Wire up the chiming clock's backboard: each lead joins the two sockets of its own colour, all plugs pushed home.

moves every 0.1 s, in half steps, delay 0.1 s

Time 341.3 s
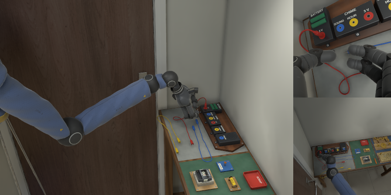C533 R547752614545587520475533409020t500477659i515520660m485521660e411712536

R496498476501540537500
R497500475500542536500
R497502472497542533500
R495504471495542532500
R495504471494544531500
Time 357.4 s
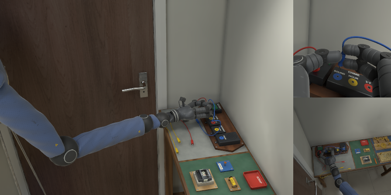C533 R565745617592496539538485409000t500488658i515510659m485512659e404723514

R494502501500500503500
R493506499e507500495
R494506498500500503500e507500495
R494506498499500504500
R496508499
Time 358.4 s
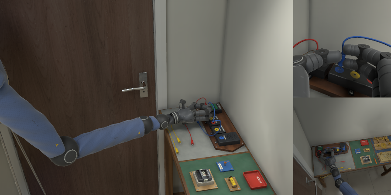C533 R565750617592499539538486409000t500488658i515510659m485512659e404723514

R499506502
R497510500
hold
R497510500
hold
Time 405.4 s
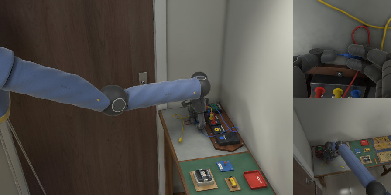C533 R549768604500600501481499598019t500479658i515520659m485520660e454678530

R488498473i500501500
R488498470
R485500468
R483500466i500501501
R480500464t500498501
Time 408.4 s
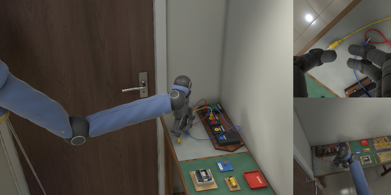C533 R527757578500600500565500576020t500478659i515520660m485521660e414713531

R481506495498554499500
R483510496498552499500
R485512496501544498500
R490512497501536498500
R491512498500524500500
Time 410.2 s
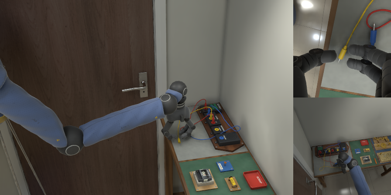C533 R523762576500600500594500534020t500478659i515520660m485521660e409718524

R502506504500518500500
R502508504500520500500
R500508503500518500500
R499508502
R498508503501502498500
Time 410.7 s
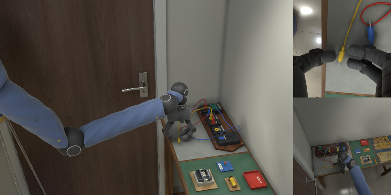C533 R524765577500600499598500518020t500478659i515520660m485521660e410718522

R498506503
R497506500
R498506499
R497506500
R497502500
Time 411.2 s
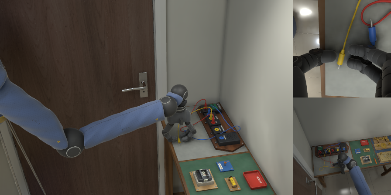C533 R524768577500600500598500518020t500478659i515520660m485521660e410719521

R497502500
R499502502i500501500
R497496500
hold
R499498502
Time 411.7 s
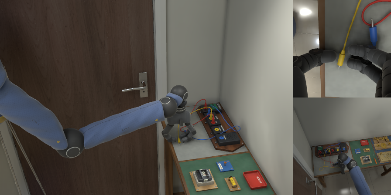C533 R524768577500600500598500518020t500478658i515521660m485521660e410719520

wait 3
Rt500503500i500497500m500497500
Rt500505500i500495500m500495500
Rm500495500
Rt500504500i500495500m500495500
Rt500503500i500495500m500495500
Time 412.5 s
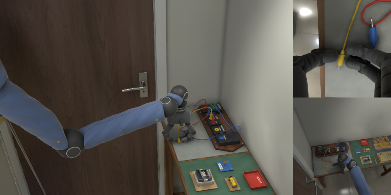C533 R524768577500600500598500518011t500483658i515516660m485516660e410719520

Rt500503500i500495500m500495500
Rt500503500i500495500m500495500
Rt500499500i500495500m500500499
Ri500498500m500501500
Rt500507496i500494497m500494497
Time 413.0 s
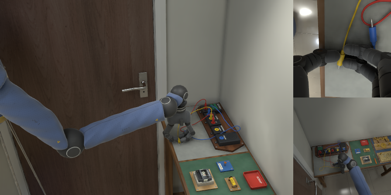C533 R524768577500600500598500518005t500484659i515511661m485512660e410719520

Rt500516491i500489493m500487493
Rt500521487i500484490m500482490
Rt500517489i500486491m500485491
Rm500485492
Rt500516490i500487492
Rt500514491i500488493m500487493
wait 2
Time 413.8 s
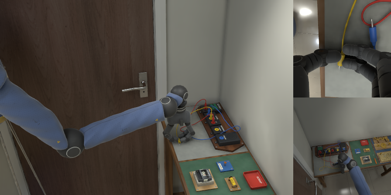C533 R524768577500600500598500518001t500487658i515510660m485511660e410719520

hold
R497500500
hold
Rt500515491m500486493
Rt500517489i500486491m500484492
Rt500519487i500484490m500483490
Ri500483490m500482490
R499496502
R499486502t500520487
R499470502501502498500t500519487i500484490
R499448502502506494500t500516490i500487492m500485492
R502434501507512485500t500515491i500488493m500486493
R510428503514522473500t500516490i500487492m500485492
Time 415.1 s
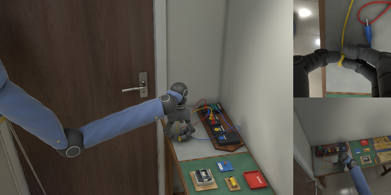C533 R525760577504600502599496515001t500487658i515509660m485510660e408719521

R519432502520530465500t500518488i500485491m500484491
R523446503524530463500t500520487i500484490m500482490
R526458503527530463500t500521486i500483489m500482489
R529466502529530464500m500481489
R530474504530528465500
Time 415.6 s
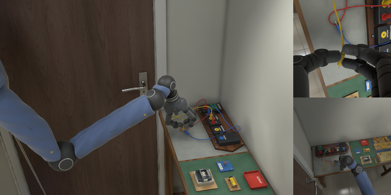C533 R532745578537591516592465484000t500487659i515509660m485510660e404726500

R531478506535526466500
R532484505537524466500e504504393
R533486506537522466500
R535492505539522467500
R536494506543520468500
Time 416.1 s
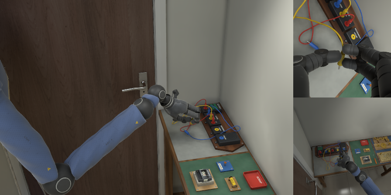C533 R543739580567568528571451450000t500487659i515509660m485510661e405727475

R538496507543518468500
R538500507543516468500
R539504506543514468500e468512515
R543506506545512469500e477508525
R546512506545510469500e486506537
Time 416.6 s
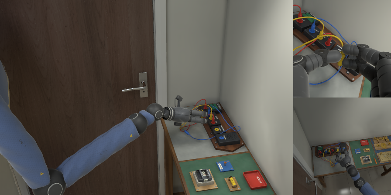C533 R555739582587533537549461422000t500487659i515509660m485510661e396731478

R547518509546506471500
R545522511541504474500
R541526510532502479500
R534526509521502486500
R524520509t500520486m500482489
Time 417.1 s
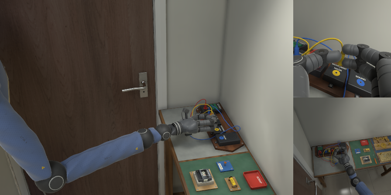C533 R568744584592499539538482409000t500487659i515509660m485510661e398730490

R512514507t500517489i500486491m500484491
R504504501500500500500t500515490i500487492m500486492
hold
hold
hold
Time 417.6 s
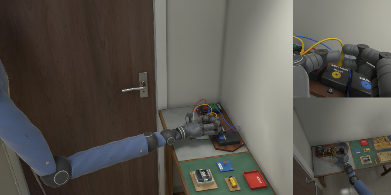C533 R570747585592497539538484409000t500487659i515509660m485510661e400729492

hold
R496502502500500503500
R493506502501500506500
R493508502499500507500
R496506502
R499506502
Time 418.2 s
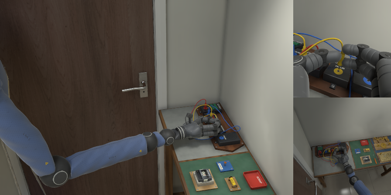C533 R570749585592501539539486409000t500487659i515509660m485510661e399729492

R502506501
R503504502
R502504504
R500504503
R497506500
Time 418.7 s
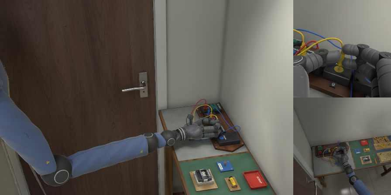C533 R571751585592501539539486409000t500487659i515509661m485510661e400729494

R497508500
R496508502t500516490m500485492
Rt500518488i500485491m500483491
Rt500520486i500483489m500482489
Rt500521485m500481488
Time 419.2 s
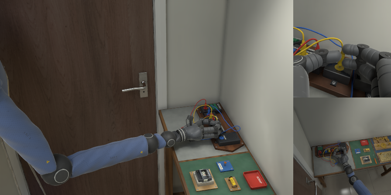C533 R571753585592501539538485409000t500487659i515509660m485510661e401728494

Ri500482489
hold
R497504500
R496508499
R494510501
R494514501
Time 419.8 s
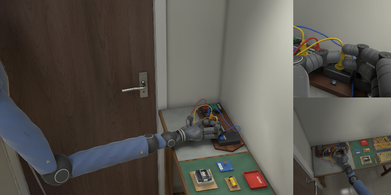C533 R571753585592500539538486409000t500487659i515509661m485510661e401728494

R496516499
R496518499
R493522499
R493524499
R493520499e505498497
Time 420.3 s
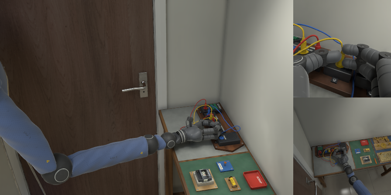C533 R571754585592500539538486409000t500487659i515509661m485511661e401728495

R493524499
R493528499
R491532498
R491536498
R491538498
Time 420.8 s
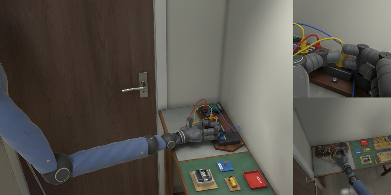C533 R571755585592499539538486409000t500487659i515509661m485511661e402728495

R497498500499500502500
hold
hold
hold
hold
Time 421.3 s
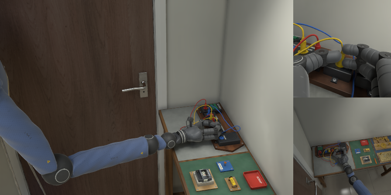C533 R571754585592500539539486409000t500487659i515509661m485510661e401728494

hold
R497494500
hold
hold
hold
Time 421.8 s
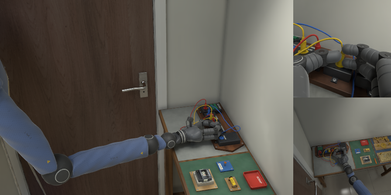C533 R571754585592500539539486409000t500487659i515509661m485510661e401728494

Rt500520486i500484489m500482489
Rt500511492i500493494m500491494
Rt500498498i500505498m500504498
Rt500491501i500511500m500510500
Rt500490501i500512500m500511500
Rt500492501i500508501
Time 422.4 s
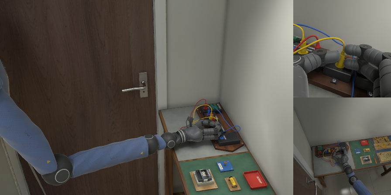C533 R571754585592500539538486409015t500480659i515518660m485518660e401728494

R496500502t500497499i500503500m500503500
Rt500500499
Rm500499500
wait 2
R488498496
R476498491499500502500
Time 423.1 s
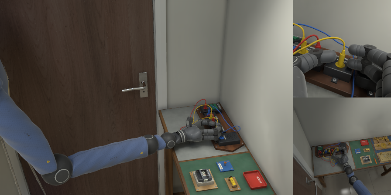C533 R570754585592500539538486409020t500478658i515521660m485521660e400729493

R463496486499500504500
R454490484497500510500
R460490486490500525500
R472488493485500542500e492504478
R478488498491502549500e506500499
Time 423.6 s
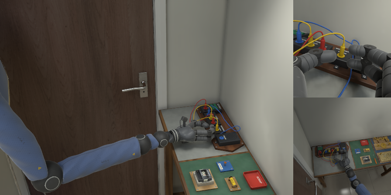C533 R561754581591516538540487410020t500478658i515521660m485521660e391732487

R483488499502508552500e507496526
R485488503506512553500
R485488503507514552500
R485490503509518550500
R485490503509522550500
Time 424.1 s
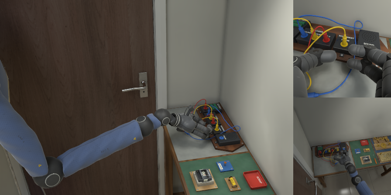C533 R556753581576556532533509406020t500478658i515521660m485521660e393730499

R483490505509526550500e538476571
R482492506507528549500e548470561
R484492508505530548500e559466552
R484494508504532547500
R484496508502534545500
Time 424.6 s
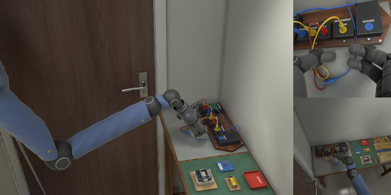C533 R551752582551583522501525403020t500478658i515521660m485521660e404723514

R484496508499536543500
R481498508498538542500
R479500507496540540500
R479504507494542539500
R481506508493542535500
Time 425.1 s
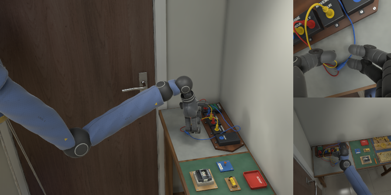C533 R545753583521597509459517411020t500478658i515521660m485521660e422712519

R478510508491544531500
R475514508490546528500
R477522507495542516500
R481526505498534506500
R485528503499520502500
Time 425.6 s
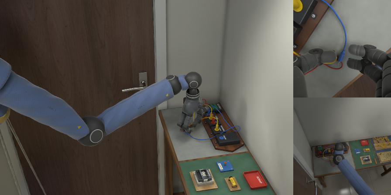C533 R539758585500600500425500434020t500478658i515521660m485521660e431705522

R493522502
R496512502
hold
hold
hold
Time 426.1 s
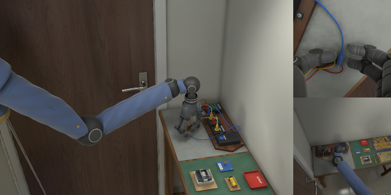C533 R538762585499600500421499439020t500478658i515521660m485521660e430706523

R497500500
R498504499501498498500
R498506496
R498506496501498498500
R500506497
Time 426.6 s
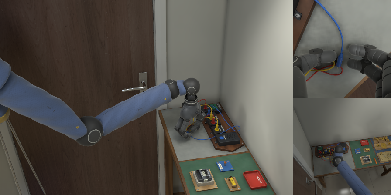C533 R538764585500600501422500438020t500478658i515521660m485521660e428707523

R498506499
R497508500
R498508503
R496504505
R495502506
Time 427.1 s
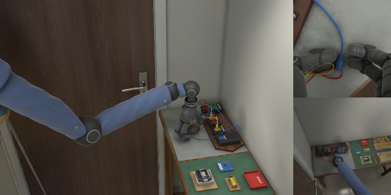C533 R538767585500600501422500437020t500478658i515521660m485521660e427707524

R493502505
R494500508
R493498509
R491496511
R491496511
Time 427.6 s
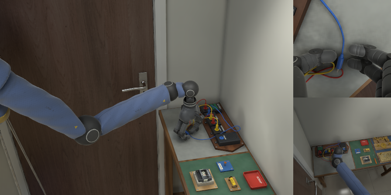C533 R537768587500600501422500437020t500478658i515521660m485521660e427707525

R491496511
R494498508
R496502505
R497502500
R497496500
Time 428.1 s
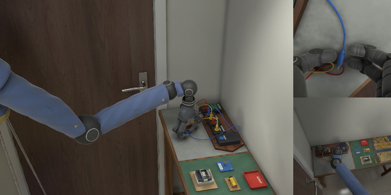C533 R536768588500600501422500437020t500478658i515520660m485520660e426707526

hold
hold
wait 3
Rt500504500i500496500m500496500
R497498500t500505500i500495500m500495500
Rm500495500
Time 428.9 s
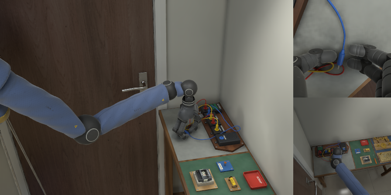C533 R536768588500600501422500437016t500480658i515519660m485519660e426707526

Rt500503500i500495500m500495500
R499498502t500503500i500495500m500495500
Rt500503500i500495500m500495500
Rt500504500i500495500m500495500
R497498500t500499500i500500501m500499500
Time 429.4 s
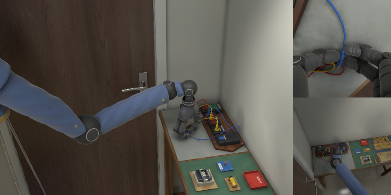C533 R536768589500600501422500437005t500484659i515512660m485512660e426707526

Rt500507496i500494497m500494497
Rt500515491i500487493m500487493
Rt500521487i500483490m500483490
hold
hold
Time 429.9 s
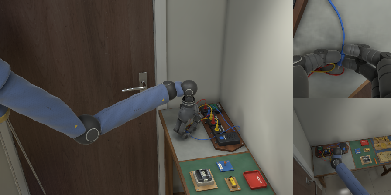C533 R536768588500600501422500437001t500487658i515510659m485510660e426707526

R497488500t500519487i500484490m500483490
R497476500500498500500
R498458499500494500500i500483490
R502442497498488499500
R509428492498472499500
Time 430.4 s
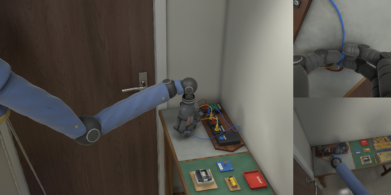C533 R536762588500600501424500435001t500487658i515510659m485510660e429706523

R516426487501458498500
R518438484503454490500
R518452484506456479500
R517464482507458472500
R517470482508460468500
